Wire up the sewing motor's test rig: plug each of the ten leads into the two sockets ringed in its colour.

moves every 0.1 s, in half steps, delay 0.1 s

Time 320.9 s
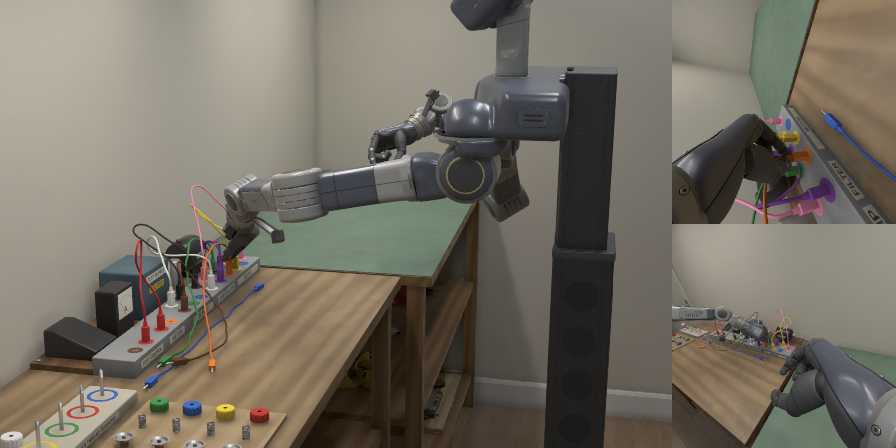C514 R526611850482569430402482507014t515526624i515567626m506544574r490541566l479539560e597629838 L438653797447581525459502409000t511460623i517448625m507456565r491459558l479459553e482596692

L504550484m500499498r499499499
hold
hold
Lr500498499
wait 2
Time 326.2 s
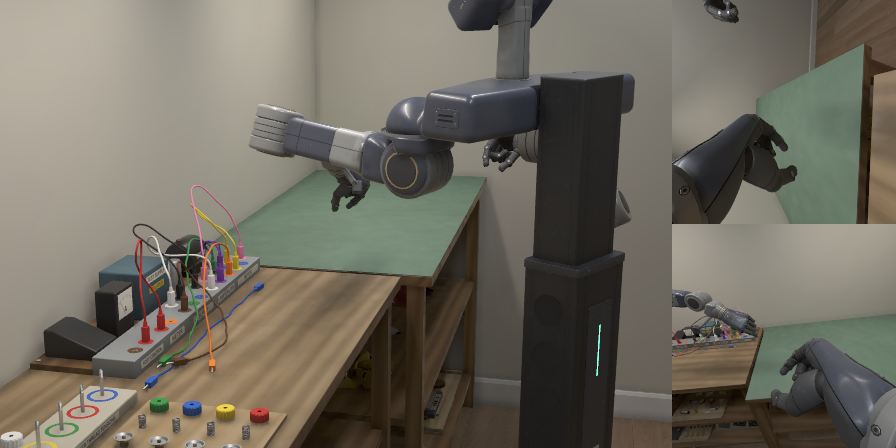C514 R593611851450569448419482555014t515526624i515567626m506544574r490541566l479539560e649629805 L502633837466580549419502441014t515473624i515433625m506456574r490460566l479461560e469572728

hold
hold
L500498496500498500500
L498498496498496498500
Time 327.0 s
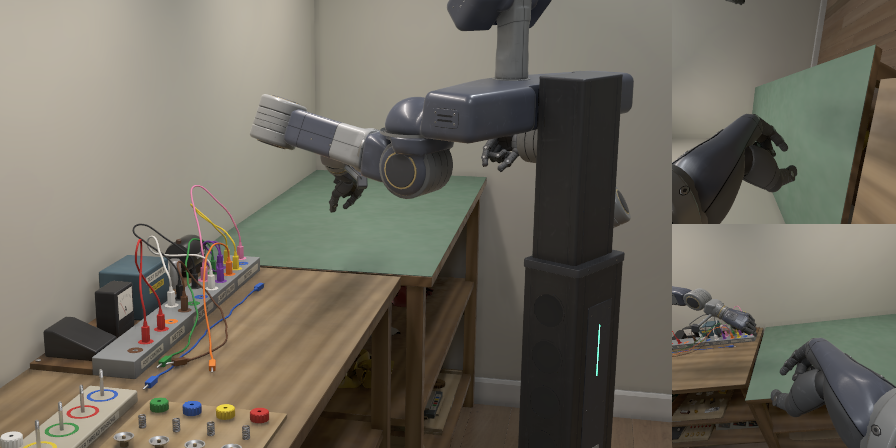C514 R593611851450570448418482555014t515526624i515567626m506544574r490541566l479539560e649629806 L500633836464585539429503430014t515473624i515433625m506456574r490460566l479461560e471568729

L478500480486454480500
L472502476486454478500
L468504470488454476500
L464504468492454476500
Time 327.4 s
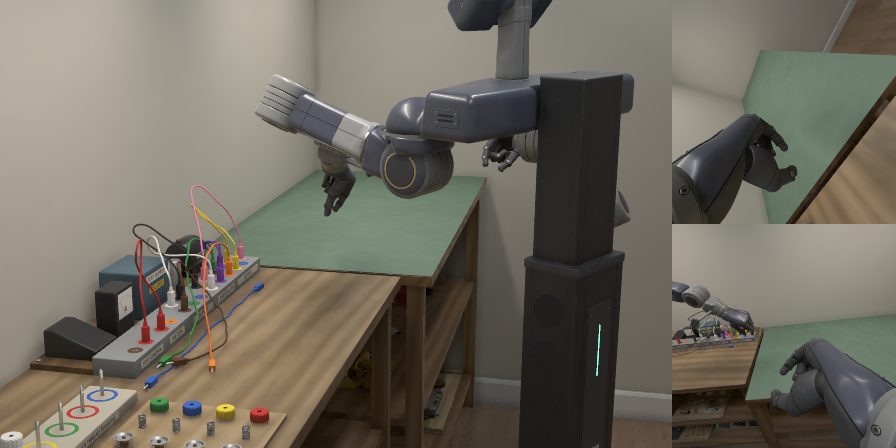C514 R593611851450569448418482555014t515526624i515567626m506544574r490541566l479539560e649629806 L495634831469593518457503410014t515473624i515433625m506456574r490460566l479461560e474560729

L462506466494454476500e496484484
L460506464496454476500e488494476
L458508460498454474500e478508468
L456512458500454474500
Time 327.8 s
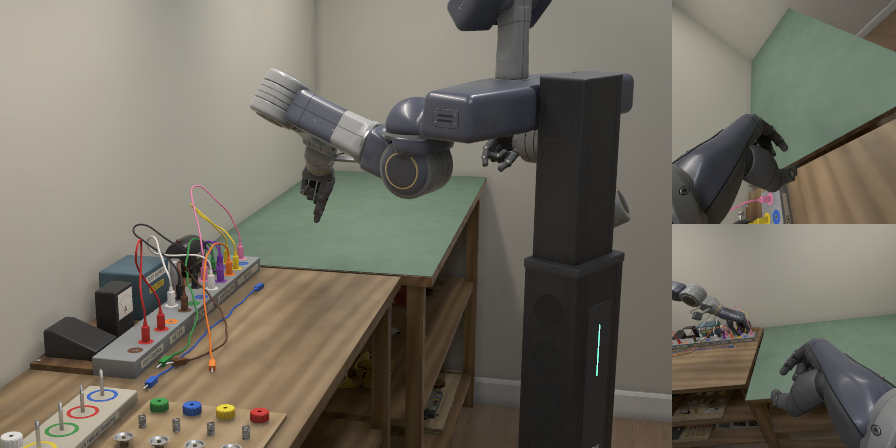C514 R593611851450570448418482555014t515526624i515567626m506544574r490541566l479539560e649629806 L488635824481598506488504401014t515473624i515433625m506456574r490460566l479461560e472557725

L454512456504454476500
L454512456506454476500
L456514454506456474500e476514454
L456516454508456476500e474522450
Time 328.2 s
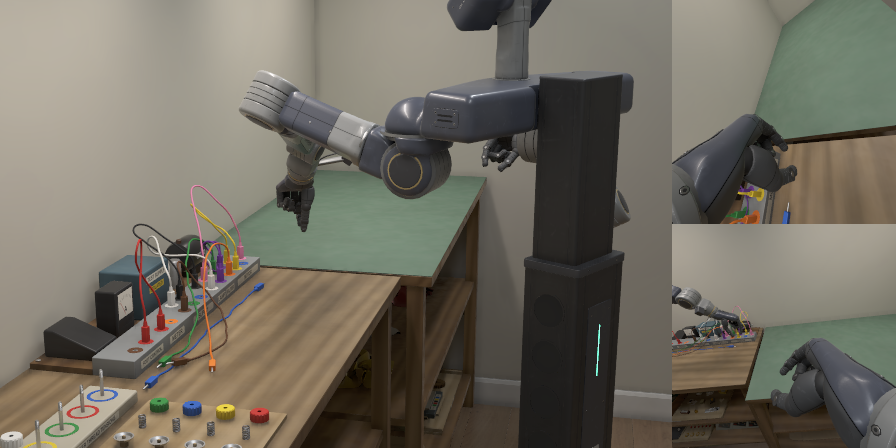C514 R593611851450570448418482555014t515526624i515567626m506544574r490541566l479539560e649629806 L477639814500600505528505404014t515473624i515433625m506456574r490460566l479461560e468557716

L454516454512454478500e480516454
L456518456514454478500
L460520456516454480500
L462522458518454480500
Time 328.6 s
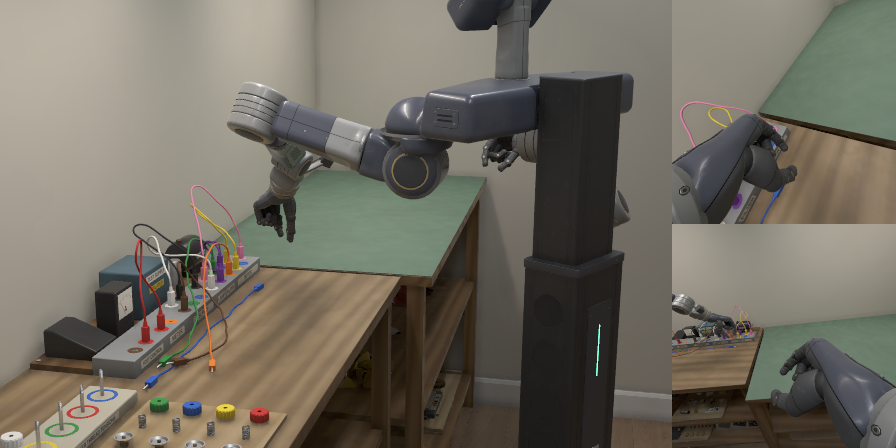C514 R593611851450570448418482555014t515526624i515567626m506544574r490541566l479539560e649629805 L468643805514598517560506420014t515473624i515433625m506456574r490460566l479461560e463561705

L464524460518456482500
L466524460518456484500e484560450
L470524464522454486500e488568452
L474526466524454488500
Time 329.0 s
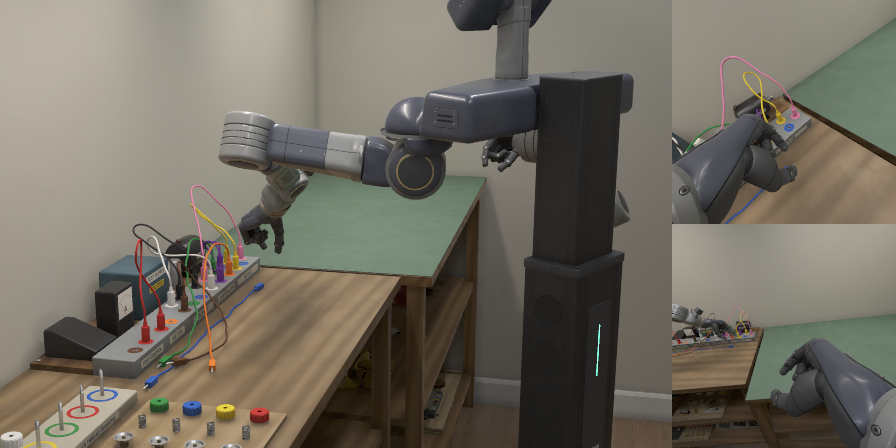C514 R593611851450570448418482555014t515526624i515567626m506544574r490541566l479539560e649629806 L460648797517592536584506446014t515473624i515433625m506456574r490460566l479461560e459571693

L478528472524454492500
L482530476524456494500
L488534482520464496500e512588484
L492538486516472498500e514570494
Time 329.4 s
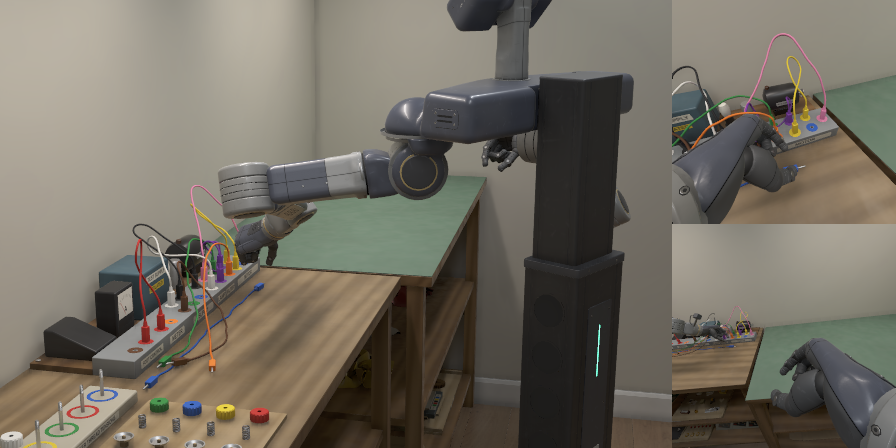C514 R593611851450570448418482555014t515526624i515567626m506544574r490541566l479539560e649629806 L455654792507582556597507478014t515474624i515433625m506456574r490460566l479461560e459592684

L496538492510482498500e512552500
L500534496504492500500e508532504
L502520498
L500508498
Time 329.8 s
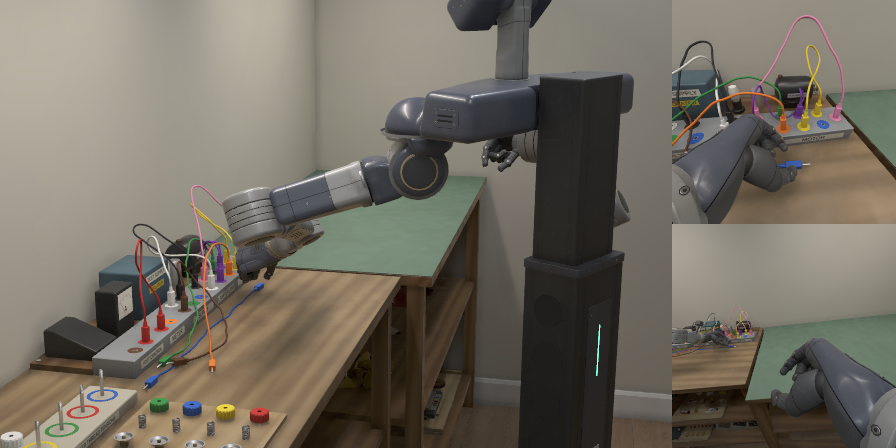C514 R593611851450570448418482555014t515526624i515567626m506544574r490541566l479539560e649629806 L454662791501579562599507489014t515474624i515433625m506456574r490460566l479461560e461604683

hold
hold
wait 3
L500500498500502500500
L500504500498504500500t500497500i500503500
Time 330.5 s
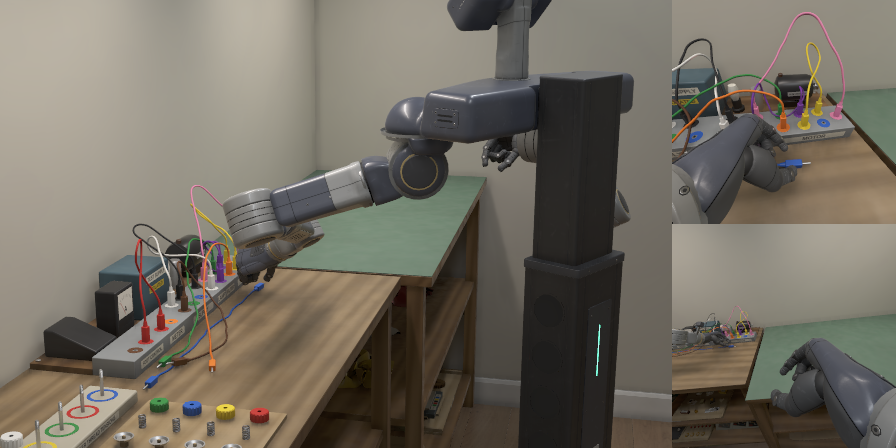C514 R593611851450570448418482555014t515526624i515567626m506544574r490541566l479539560e649629806 L454662791501579562599507489014t515474624i515433625m506456574r490460566l479461560e461604683

L500510506494512500500t500493499i500505499r500500499l500500499
L500518510492518500500t500497500i500502500r499500500l500500499
L500522506494514500500t500495499i500504499r500500499
L500520502t501488497i502511497m500500497r500500498l500500498
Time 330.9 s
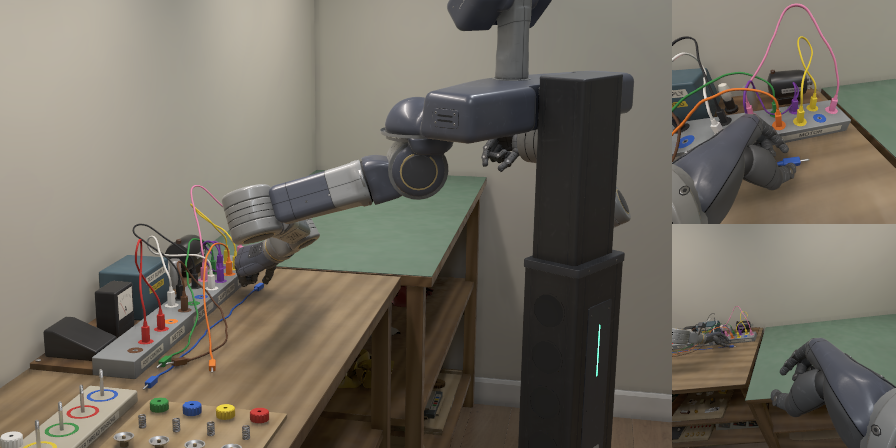C514 R593611851450570448418482555014t515526624i515567626m506544574r490541566l479539560e649629806 L454665792506581558598507481008t515469624i516437625m506456574r490460566l479461559e461603685

L502514498t500498500i500502500m500501500r500499500l500500501
L502506498t500505501i499496501m500500501r500500501l500500501
Lt499507502i498495502
Lt499507501i499496501
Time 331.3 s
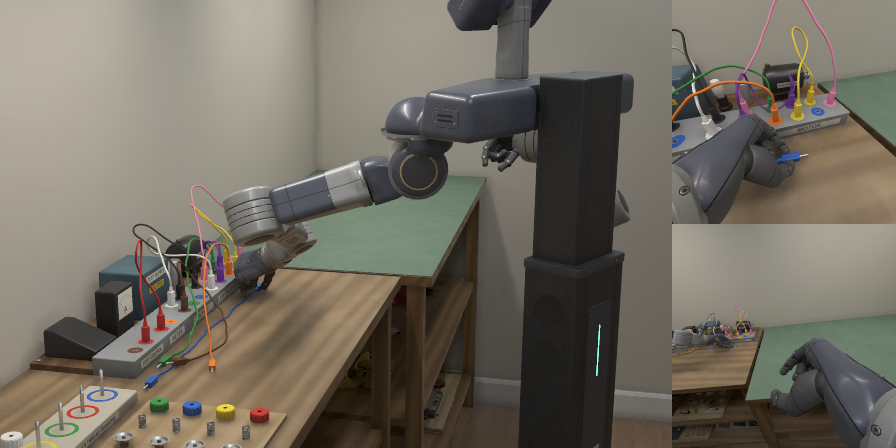C514 R593611851450570448418482555014t515526624i515567626m506544574r490541566l479539560e649629806 L454668793507582557597507478002t516465623i516440624m506457573r490460565l479461559e461604685

Lt498500501i500502500
Lt499497501i501506500
hold
Lt499496500i501505500
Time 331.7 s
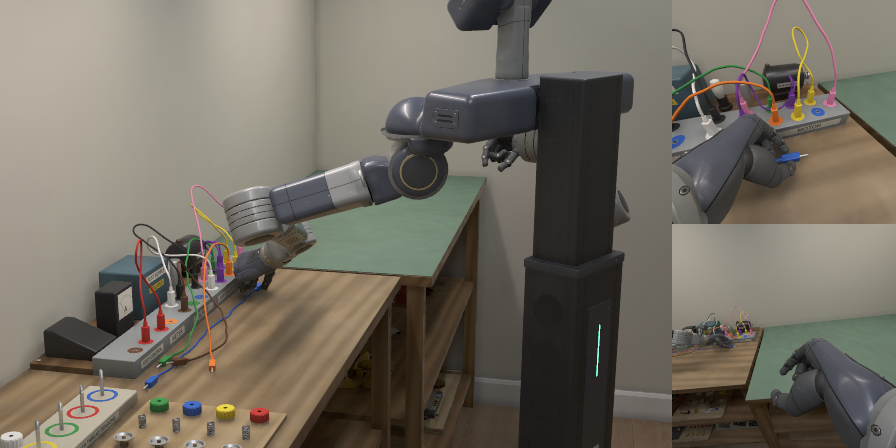C514 R593611851450570448418482555014t515526624i515567626m506544574r490541566l479539560e649629806 L454668793507582557597507478005t516467624i515437625m506456574r490460566l478461560e461604685

Lt499495498i501506498
Lt500484494i502516494m500500498r500500498l500500498
Lt502474488i505525488m500500497r500500497l501500497
Lt502471487i505527487m500500497
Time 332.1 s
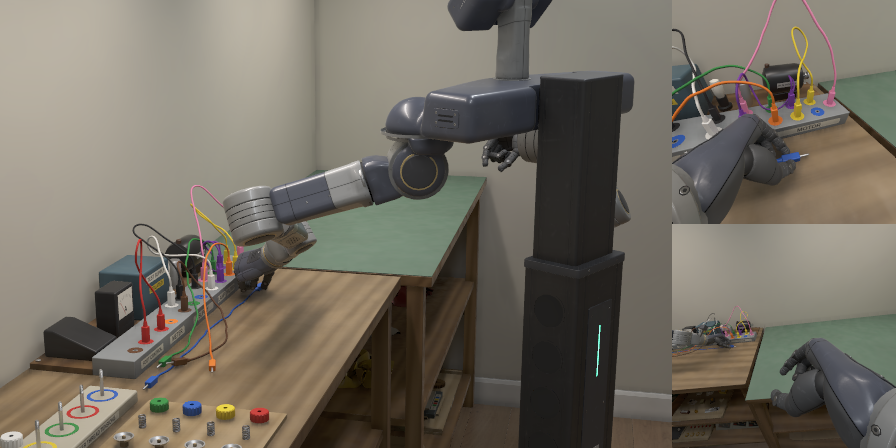C514 R593611851450570448418482555014t515526624i515567626m506544574r490541566l479539560e649629806 L454668793508582557597506478000t516464624i516442625m506456574r490460566l478461559e461604685

Lm500500497r500500497l501499497
Lm500500497r500500497
Lm500500497l500500498
Li505527486m500500497r500500497l500500498
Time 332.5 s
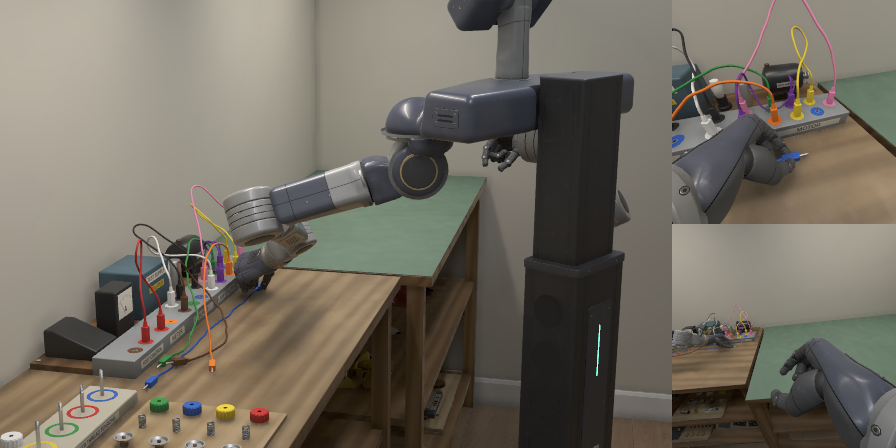C514 R593611851450570448418482555014t515526624i515567626m506544574r490541566l479539560e649629806 L454668793507582557597506478000t517463624i516442625m506456570r490460562l479460555e461604685

hold
Lm500500497r500499497l500499498
hold
hold
L500498498i505527487m500500497r500499499l500499498
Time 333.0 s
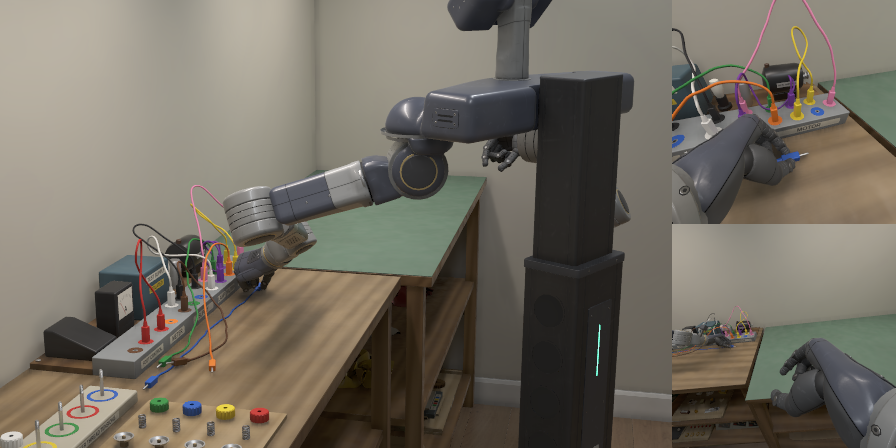C514 R593611851450570448418482555014t515526624i515567626m506544574r490541566l479539560e649629806 L454668793507582557597506478000t517463624i516442625m506456566r490459558l479459553e461604685

L500494498e496488504
L500480500498504502500t502475489i505524489m500499498r499499499
L504462502492508502500t501483494i503517494m500499499r499499499
L508448506484518504500t500488496i502512496
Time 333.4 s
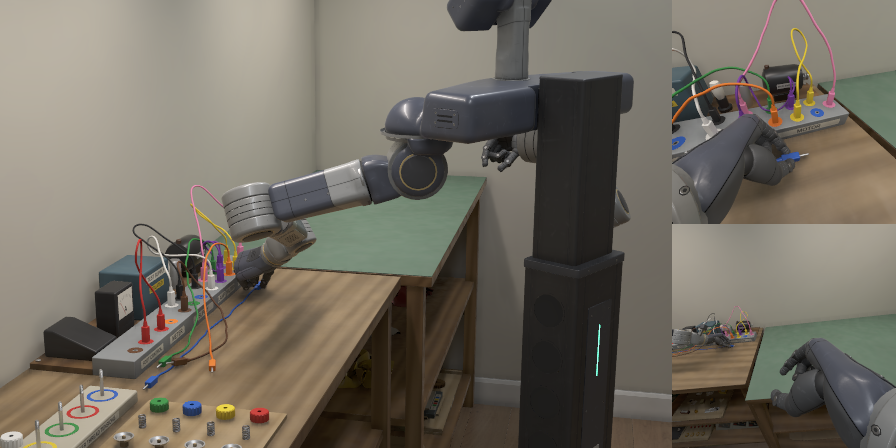C514 R593611851450570448418483555014t515526624i515567626m506544574r490541566l479539560e649629806 L454667793508582556597507477000t516463624i516442625m506455563r490458557l478458551e460601686

L512442512474526508500r500499499e486394538
Re500502504 L518444520468532512500i501513495r500499499e496382558
L522450524466536516500t501486495i502515494e508390564
L522454528468536518500t502483493i503517493e516408562
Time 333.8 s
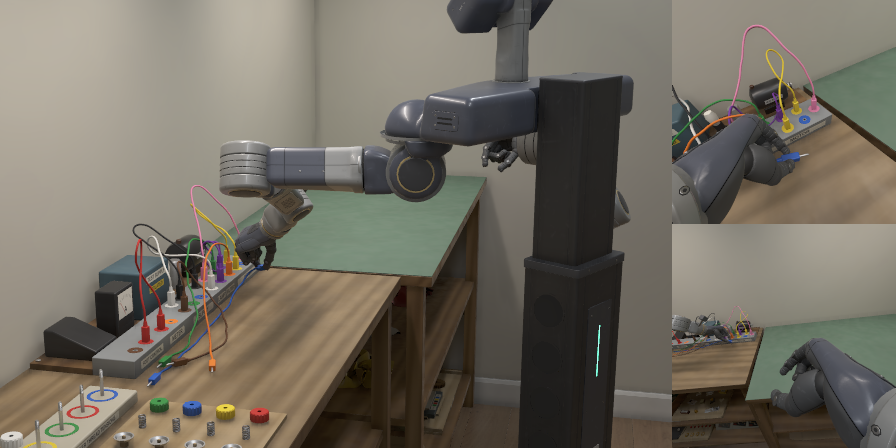C514 R593611851450570448418483555014t515526624i515567626m506544574r490541566l479539560e649630806 L457655795511591539591506459000t516463624i516442626m506455563r490457556l478458551e458581694

L522458528470536520500t502487495i502513495e522426560
L522462530470536522500e526442560
L518466532472536524500t501487496e528456558
L512472532474536526500i502512496e526468552
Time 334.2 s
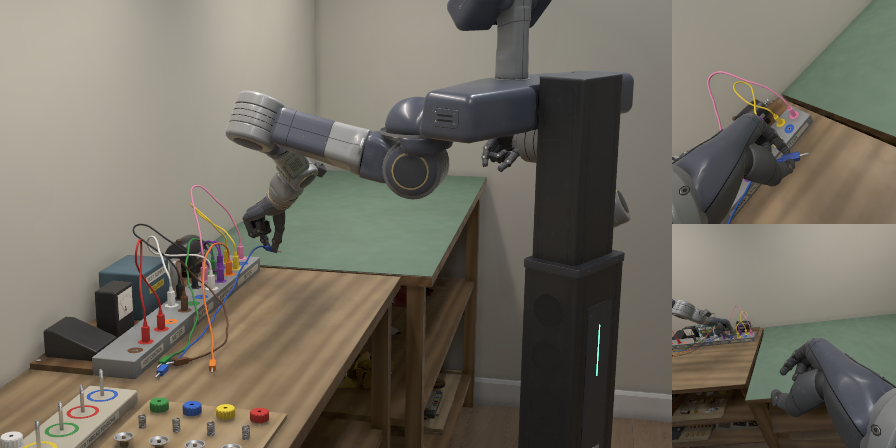C514 R593611851450570448418482555014t515526624i515567626m506544574r490541566l479539560e649629805 L461646801504599514575506434000t516464624i516442625m506455563r490457556l478458551e463563707

L506476530476536528500e524478548
L498480528478538530500e522486542
L492484526480538532500e512504530
L486488526484536534500e504518522
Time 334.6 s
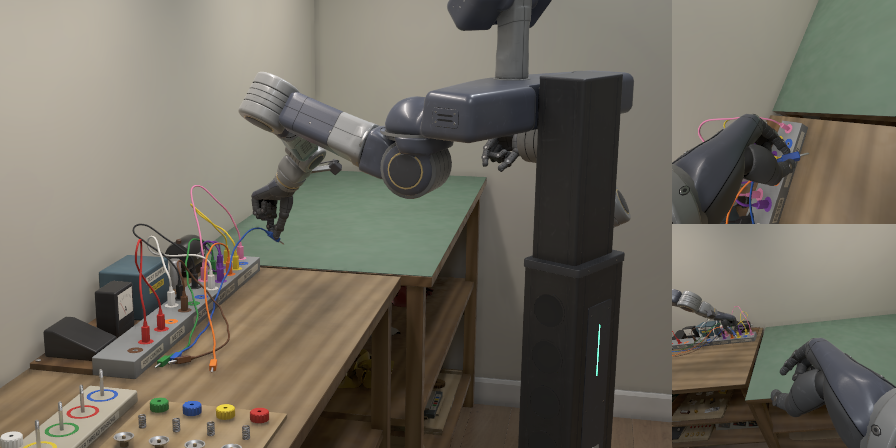C514 R593611851450570448418482555014t515526624i515567626m506544574r490541566l479539560e649629806 L462641808484599496552505415000t516463624i517442626m506455563r490457556l478458551e468557717

L480494522486536534500t501484494i502516494e506512522
L474498518488536536500t502481493i503519492
L472500516492538536500t502478491i503521491
L470506514494538536500t503476490i504524489e492522498
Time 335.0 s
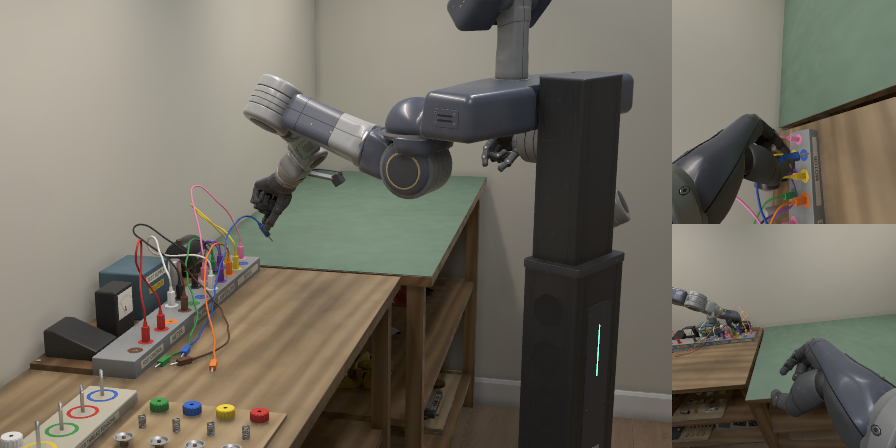C514 R593611851450570448418482555014t515526624i515567626m506544574r490541566l479539560e649629806 L456639814457590493525505403000t516463624i517442625m506455563r490457556l478458551e469559722

L466508510498536538500t503473488i504526487e486530492
L466514506500536538500t503472487i505527487e486530490
L472520502502536536500
L480528500504530530500t502479491i504520491
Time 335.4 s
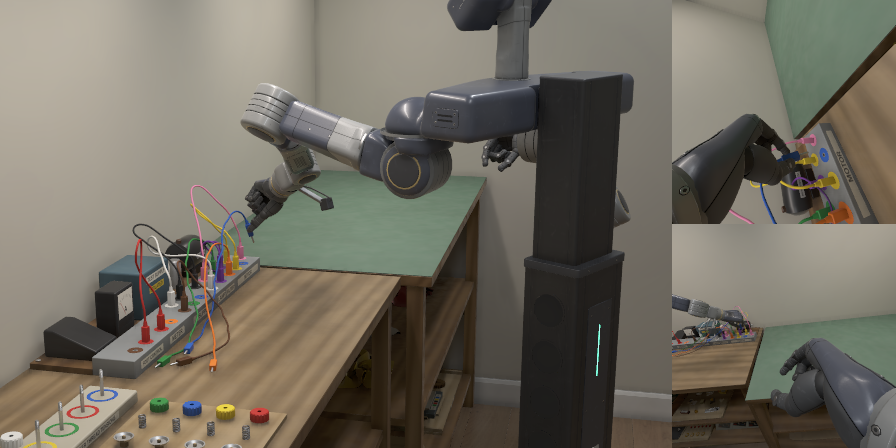C514 R593611851450570448418482555014t515526624i515567626m506544574r490541566l479539560e649629806 L448641817433574506496504400000t517463624i516442625m507455563r490457556l478458551e467564721

L486532498504524524500t501488496i502513496
L492534498504516514500i500513495
L496532498502508506500
L500520498
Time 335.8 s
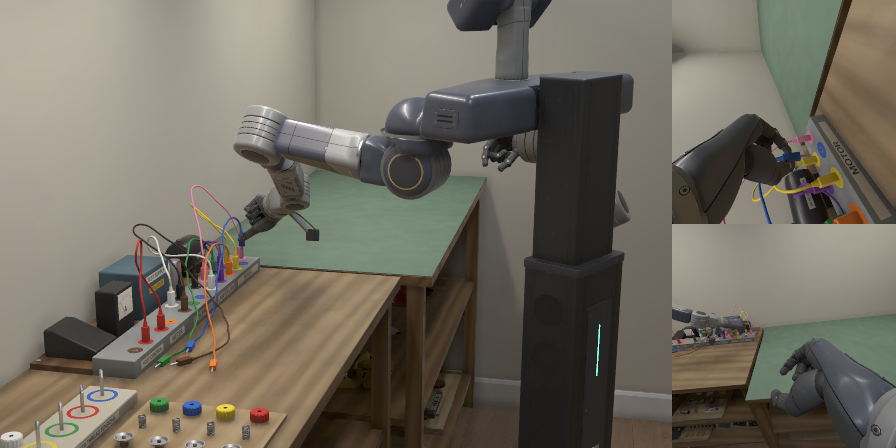C514 R593611851450570448418482555014t515526624i515567626m506544574r490541566l479539560e649629806 L445647818424561521476504403000t517463624i518441626m506455563r490457556l478458551e464574717

L500508498
L500500496
hold
hold
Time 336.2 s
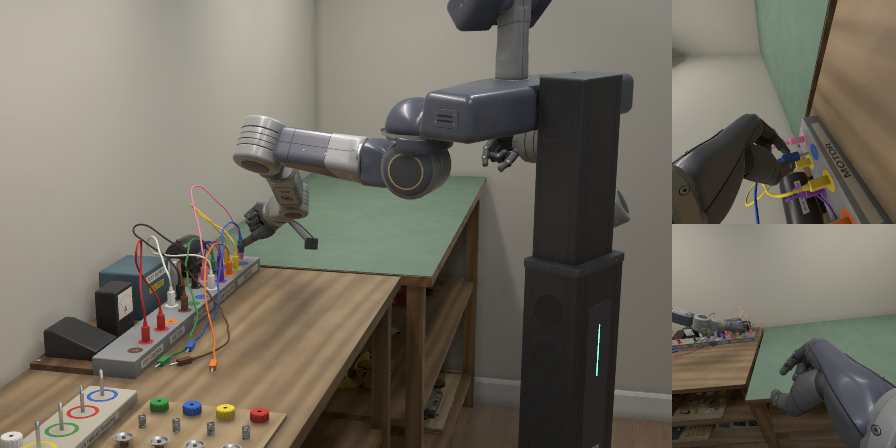C514 R593611851450570448418482555014t515526624i515567626m506544574r490541566l479539560e649629806 L444651819423560522475504403000t517464624i516442625m507455563r490457556l478458551e463577717

hold
hold
L500504498
L502508498
L502508498500498500500
